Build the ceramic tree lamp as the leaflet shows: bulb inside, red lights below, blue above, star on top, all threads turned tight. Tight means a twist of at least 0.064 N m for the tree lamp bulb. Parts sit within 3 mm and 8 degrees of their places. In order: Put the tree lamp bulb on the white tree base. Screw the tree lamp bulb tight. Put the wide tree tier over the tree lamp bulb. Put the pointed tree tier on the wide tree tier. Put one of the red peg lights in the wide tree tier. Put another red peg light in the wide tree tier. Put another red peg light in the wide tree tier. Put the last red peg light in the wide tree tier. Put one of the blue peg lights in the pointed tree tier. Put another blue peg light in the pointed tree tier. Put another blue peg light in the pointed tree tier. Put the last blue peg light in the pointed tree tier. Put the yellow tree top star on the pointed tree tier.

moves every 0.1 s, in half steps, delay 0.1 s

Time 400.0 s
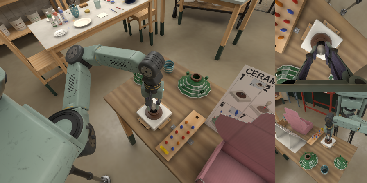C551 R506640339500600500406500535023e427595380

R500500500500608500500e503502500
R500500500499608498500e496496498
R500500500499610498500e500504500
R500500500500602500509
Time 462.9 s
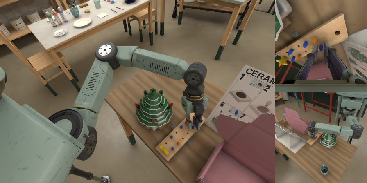C551 R548652317506594466598500518019e462594376

hold
R500500500500500500490
hold
R500502500
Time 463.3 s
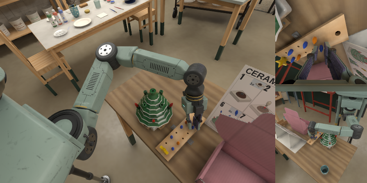C551 R548652317506594466598500518016e461594376

hold
hold
R500502500500500500497
hold
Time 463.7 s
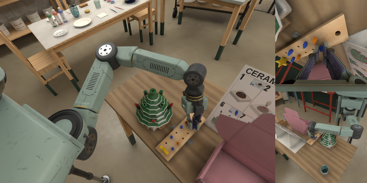C551 R548652317506594466598500518011e462594376

hold
R500496500
R500488500
R500472500
R498460501e496488498
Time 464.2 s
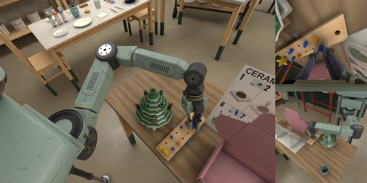C551 R547650317506594466598500518011e461593376

R491448511496500505500e494490499
R480440524493500510500
R464434543489500513500
R450434560489500513500
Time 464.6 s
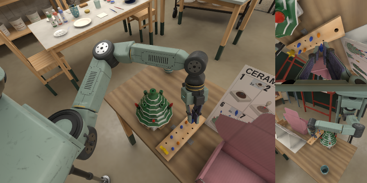C551 R545639321502593463598505518011e460591376

R443434572489500513500
R440432575489502513500
R437434574488502514500
R437438574489500515500
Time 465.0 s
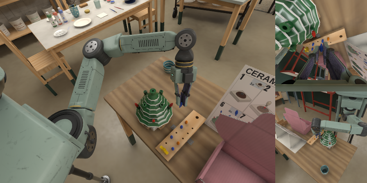C551 R533625335495590456598514517011e450588377

R442442571490500514500
R446450563490502514500e478498501
R457472543489502513500
R470496524489502513500
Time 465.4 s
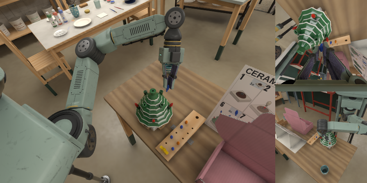C551 R521614349487585450596524516011e443587377

R484506509
R496504501498500504500
R500500500500500503500
hold
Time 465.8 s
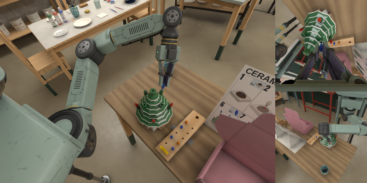C551 R518614351483583446595529514011e442588378

hold
R497508500
R496514498
R495516496
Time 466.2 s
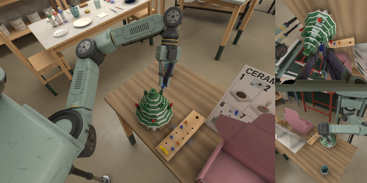C551 R518615351482582446594530514011e442588378

R498514497
R498512497
R496512498
R496508498
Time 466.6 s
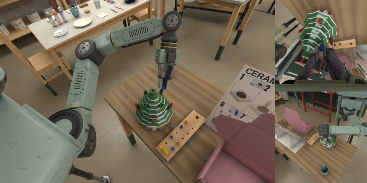C551 R517618350482582446594530514011e441590379

R499506498
R500502500
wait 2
R500502500500500500505
hold
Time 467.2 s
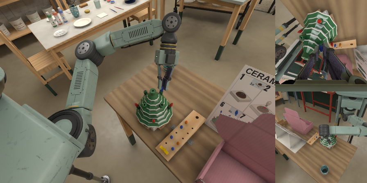C551 R517619350482582446594530514011e440590379

hold
hold
R501496502
R502492503
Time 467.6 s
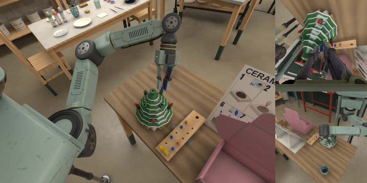C551 R517619350482582446594530514016e440590379

R506480505
R510464507
R516460501503506498503
R521474488511518492500
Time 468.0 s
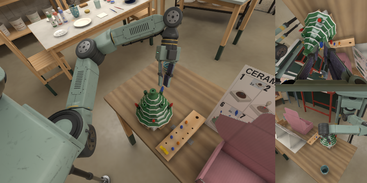C551 R519614351482582446595530514016e442588378

R526500467517528486500
R531528444520534483500
R531548434517532483500
R532554428517532483500
